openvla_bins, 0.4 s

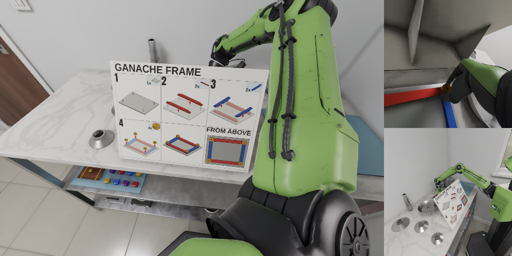R 56 -104 641, 0 67 74, -77 48 -43, 14, tips 17 27 125, 15 68 126, 6 45 69, -10 42 62. Base. Head -38 48. Camera 448, 0 -67 -74

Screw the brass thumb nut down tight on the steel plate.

128 128 128 128 128 128 28 113 134 128 143 122 128 128 128 128 128 128 128 128 128 128 128 128
